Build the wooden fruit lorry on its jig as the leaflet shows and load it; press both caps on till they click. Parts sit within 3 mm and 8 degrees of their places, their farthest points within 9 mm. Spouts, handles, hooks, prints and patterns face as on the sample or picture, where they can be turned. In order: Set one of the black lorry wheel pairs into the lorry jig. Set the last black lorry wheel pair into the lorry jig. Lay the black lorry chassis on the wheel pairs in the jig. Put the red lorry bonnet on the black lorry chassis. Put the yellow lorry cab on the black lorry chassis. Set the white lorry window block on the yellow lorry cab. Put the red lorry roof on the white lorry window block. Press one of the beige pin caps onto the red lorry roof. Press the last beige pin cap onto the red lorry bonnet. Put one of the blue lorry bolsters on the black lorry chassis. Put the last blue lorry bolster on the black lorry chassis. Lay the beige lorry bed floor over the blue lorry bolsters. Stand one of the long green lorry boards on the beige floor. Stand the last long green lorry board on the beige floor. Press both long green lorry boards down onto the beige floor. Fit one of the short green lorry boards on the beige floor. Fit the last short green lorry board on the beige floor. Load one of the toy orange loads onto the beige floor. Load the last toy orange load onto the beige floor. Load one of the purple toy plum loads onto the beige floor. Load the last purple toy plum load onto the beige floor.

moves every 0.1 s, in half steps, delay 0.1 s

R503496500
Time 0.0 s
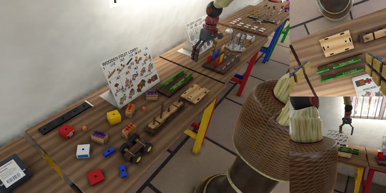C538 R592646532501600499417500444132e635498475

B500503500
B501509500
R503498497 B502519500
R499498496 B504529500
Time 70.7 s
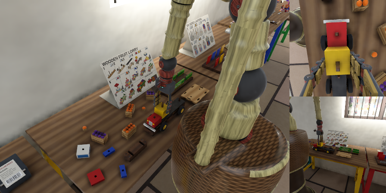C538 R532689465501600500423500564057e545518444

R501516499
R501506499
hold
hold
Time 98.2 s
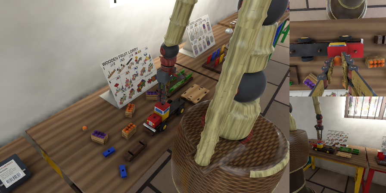C538 R532671465500600500436500423020e552504433

R501498501
R503498500
hold
hold
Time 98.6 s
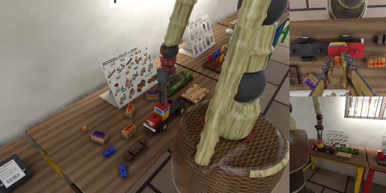C538 R532672465500600500436500423020e552505434

R503500500
R503506500497502500500
R504508499
R501510499
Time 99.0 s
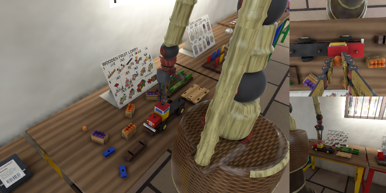C538 R532672465500600500436500423020e551505434

R501508499
R503510497
R504508499
R503510500
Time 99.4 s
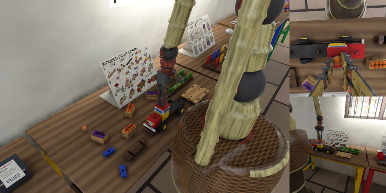C538 R532675465500600499436500423020e550507436

R503510500
R503510500
R503510500
R504512499
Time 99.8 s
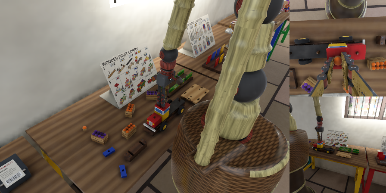C538 R532677465500600499436500423020e549508438

R504516499
hold
R501498501500500500500
R503496500
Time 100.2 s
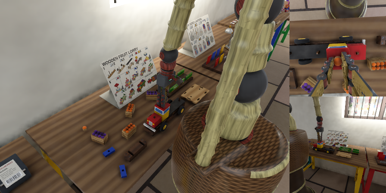C538 R532677465500600499436500423020e549509438

hold
hold
hold
hold
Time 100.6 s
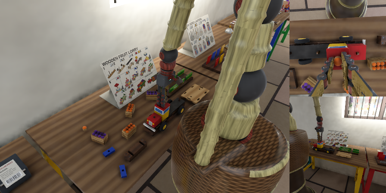C538 R532677465500600500436500423019e549509438

R503494497
hold
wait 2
R501496499
hold
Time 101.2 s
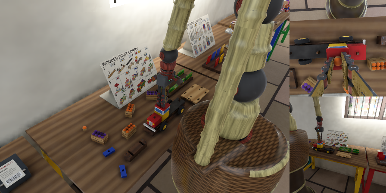C538 R532677465500600500436500423019e549509437

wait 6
R501498499500500500513
hold
hold
hold
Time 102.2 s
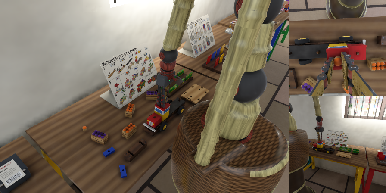C538 R532677465501600500436500423020e549509437

hold
hold
R504494499
R504484499
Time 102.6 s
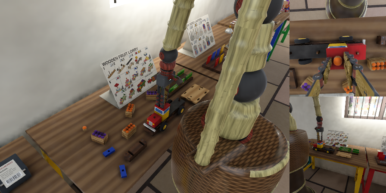C538 R532677465501600500436500423032e549509438

R501472499500500500512
R497456500
R486450497
R461458493499498501500
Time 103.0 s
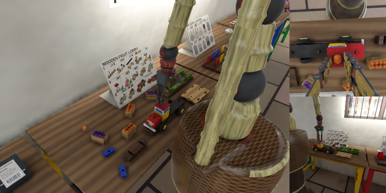C538 R531673465501600500436500423033e551505434

R430480487499496501500
R399502486500492500500
R380520481500490500500
R372530478499486501500
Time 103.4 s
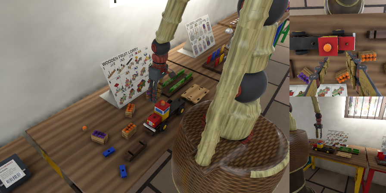C538 R519668463501600500438500422045e546504430

R370532477500484503500
R370532477500482503500
R372534478500482503500
R372534478500482503500
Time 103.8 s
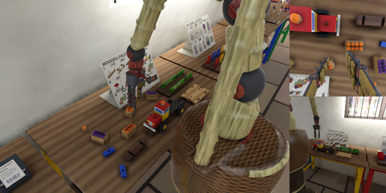C538 R492675459502600500447501415045e529512429

R370536480500482503500
R370534480498482504500
R370536480498482504500
R372534478500482503500
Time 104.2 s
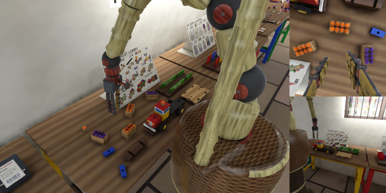C538 R466682455502600500457501410045e512523427

R372536478500484503500
R379540480500488503500
R391548484500490503500
R417552488
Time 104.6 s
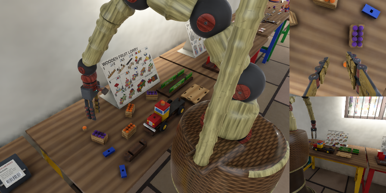C538 R440690451502600500467500405045e498537424

R448554492
R477542497
R496528498
R503510500501498504500
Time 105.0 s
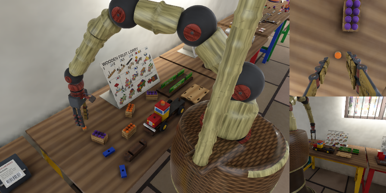C538 R427701449502600500470500405045e490551423

R506504500500498503500
hold
hold
hold
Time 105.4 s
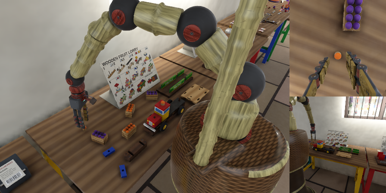C538 R427703449500600500471500404045e489552424

hold
R503494500
R504492499
hold
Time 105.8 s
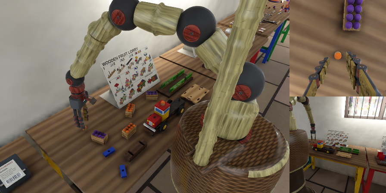C538 R427703449500600500471500404045e489552424

hold
hold
R501504499
R501514499
R501532499
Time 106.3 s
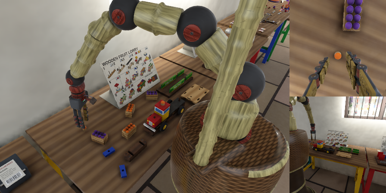C538 R427703449500600500471500404045e489552424

R503540500
R503538500
R503524500500500500465
R504510499
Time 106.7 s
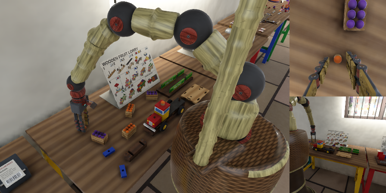C538 R427711449500600500471500404045e487558424

R503502500
hold
hold
R501496499
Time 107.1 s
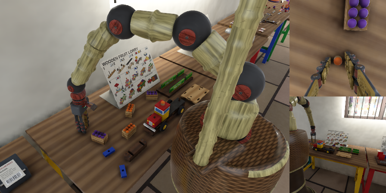C538 R427713449500600500471500404034e487560425

hold
hold
hold
hold
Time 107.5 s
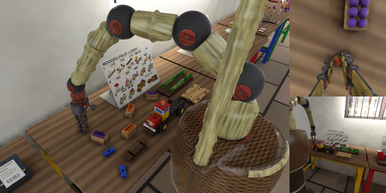C538 R427713449500600500471500404020e487560425

R504486499
R508474500
R525456501501498501500
R549444503500492500500
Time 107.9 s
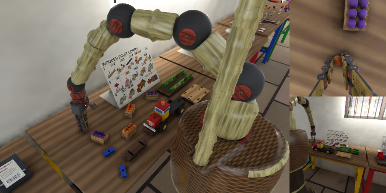C538 R427711449500600500471500404020e487558424

R583442504500482500500
R609446504500468500500
R630456503500454500500
R636458504500444497500
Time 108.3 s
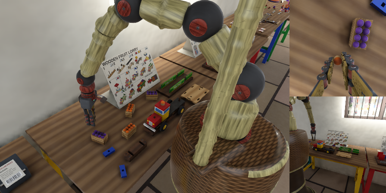C538 R442701450499600500482500402020e496543425

R639462504500440497500
R637464505500438497500
R640464505500436497500
R640464505501436499500
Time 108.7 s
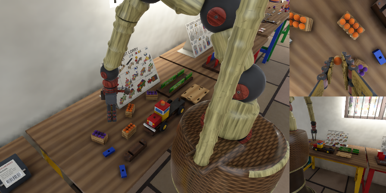C538 R469693450499600500522500403020e510529428

R640464505501438499500
R640464505502440496500
R634466505502448496500
R626472505500460497500
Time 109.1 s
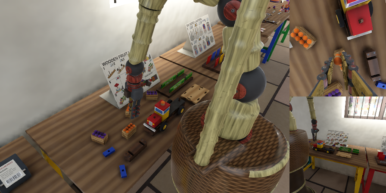C538 R496686451499600500561501421020e525518430

R606482504500474497500
R586492504500486497500
R552504503501494499500
R527512502
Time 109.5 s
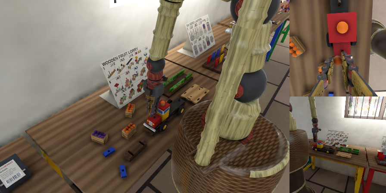C538 R518683452499600500576500435020e538513432

hold
R504502502
hold
hold
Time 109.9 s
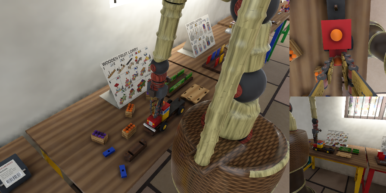C538 R521685452500600500577500436020e538514434

hold
R504500499
R503504500499500499500
R501508499
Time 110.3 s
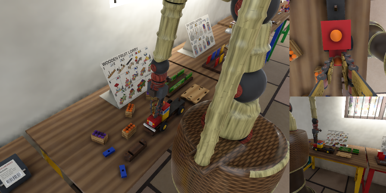C538 R521685452500600500577500436020e538514434

R501510499
R504510499
R504508499
R503508500
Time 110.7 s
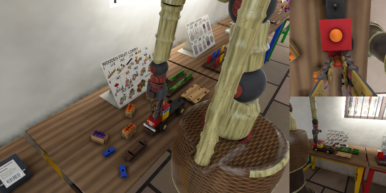C538 R521687452501600499577499436020e537516435

R503508500
R503510500
R503508500
R503508500
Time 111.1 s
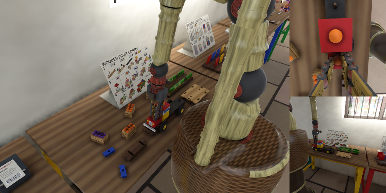C538 R521689452501600499577499436020e536518436

R503512500e485516514
R503514500
hold
R503498500
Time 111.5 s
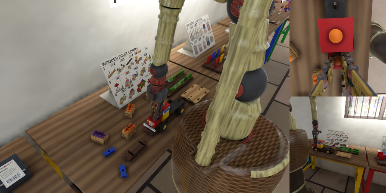C538 R521690452501600500577499436020e535518437

hold
hold
hold
hold
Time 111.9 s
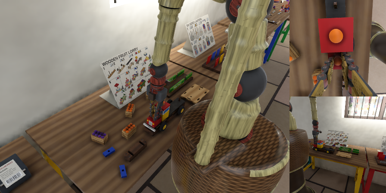C538 R521690453501600499577499436019e535518437

hold
R504494499
hold
hold
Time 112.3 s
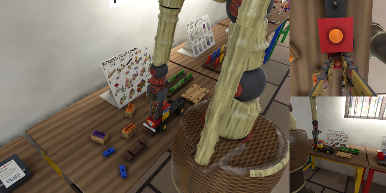C538 R521690452501600499577499436019e535518437

hold
R501494499500500500513
hold
hold
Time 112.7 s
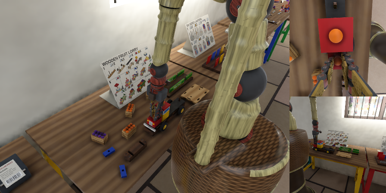C538 R521690452501600499577499436019e535518437

hold
hold
hold
hold
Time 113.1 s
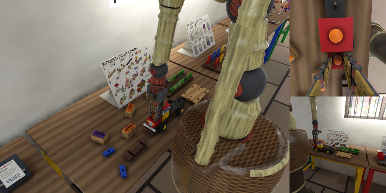C538 R521689452501600499577499436033e535518437

R503498500
R503492500
R504484499
R501470499500500500540
R499456496500502500540
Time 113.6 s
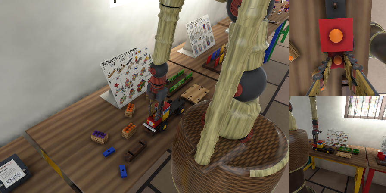C538 R521688452501600499577499436033e536517436

R482452487500506500540
R463466469499514501540
R440486455499532501540
R426504446500552500534
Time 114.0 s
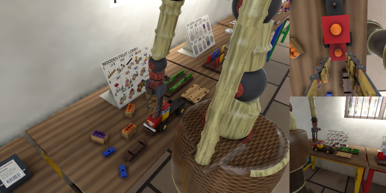C538 R518681450501600499574499432046e537511430

R422514441500568500500
R425520441499576501500
R429522443500580503500
R431522444500580503500
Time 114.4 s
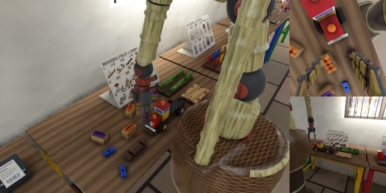C538 R502683439501600500539500408080e526513422

R431522444499580501500
R429522446497578503500
R429524446497578503500
R429524446500580503500
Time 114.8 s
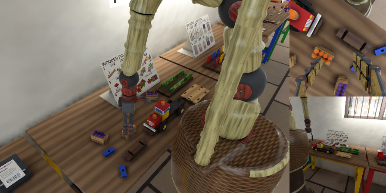C538 R488688428501600500485500401080e516519415

R428530444500576503500
R427538443499570501500
R435546449499554501500
R452550460499534501500
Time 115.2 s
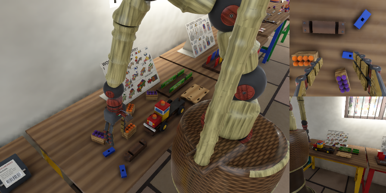C538 R473695417501600501438501422080e505526407

R472546477498516504500
R490534490
R501520499
hold
